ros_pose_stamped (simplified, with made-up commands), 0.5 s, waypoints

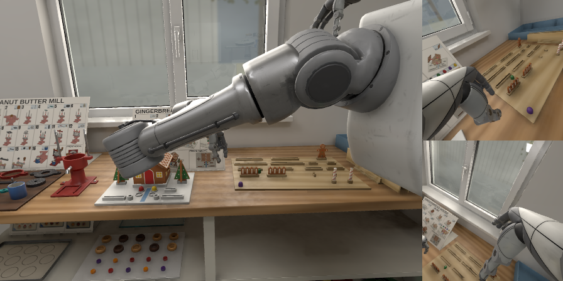R 539 -53 1395, 18 28 -94, 98 4 19, 104, tips 9 -10 133, 25 112 135, 7 113 135, -11 113 131. L 583 296 955, -16 -27 -95, -79 61 -4, 22, tips 14 -24 134, 17 -78 135, 6 -47 80, -11 -43 71. Base. Camera -309 477 1281, 95 -15 -27, -16 -99 -2
right_pose: {position: {x: 0.5388, y: -0.0532, z: 1.3952}, orientation: {x: -0.673, y: -0.721, z: -0.164, w: 0.031}}
right_gripper: {position: 0.1037}
right_thumb: {thumb_x: 0.0088, thumb_y: -0.0100, thumb_z: 0.1331}
right_index: {index_x: 0.0249, index_y: 0.1122, index_z: 0.1349}
right_middle: {middle_x: 0.0065, middle_y: 0.1127, middle_z: 0.1353}
right_ring: {ring_x: -0.0114, ring_y: 0.1131, ring_z: 0.1313}
left_pose: {position: {x: 0.5828, y: 0.2964, z: 0.9553}, orientation: {x: 0.433, y: -0.888, z: 0.085, w: 0.132}}
left_gripper: {position: 0.0223}
left_thumb: {thumb_x: 0.0142, thumb_y: -0.0236, thumb_z: 0.1336}
left_index: {index_x: 0.0168, index_y: -0.0775, index_z: 0.1355}
left_middle: {middle_x: 0.0065, middle_y: -0.0468, middle_z: 0.0798}
left_ring: {ring_x: -0.0107, ring_y: -0.0435, ring_z: 0.0714}
base: {forward: 0.0000, left: 0.0000, turn_left: 0.000}

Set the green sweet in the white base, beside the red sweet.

right_pose: {position: {x: 0.5390, y: -0.0537, z: 1.3951}, orientation: {x: -0.673, y: -0.721, z: -0.164, w: 0.032}}
left_pose: {position: {x: 0.6142, y: 0.2000, z: 0.9391}, orientation: {x: 0.157, y: -0.974, z: 0.038, w: 0.158}}
left_thumb: {thumb_x: 0.0140, thumb_y: -0.0237, thumb_z: 0.1336}
left_index: {index_x: 0.0167, index_y: -0.0772, index_z: 0.1355}
left_middle: {middle_x: 0.0065, middle_y: -0.0469, middle_z: 0.0799}
left_ring: {ring_x: -0.0106, ring_y: -0.0435, ring_z: 0.0715}
base: {forward: 0.0002, left: -0.0002, turn_left: 0.000}
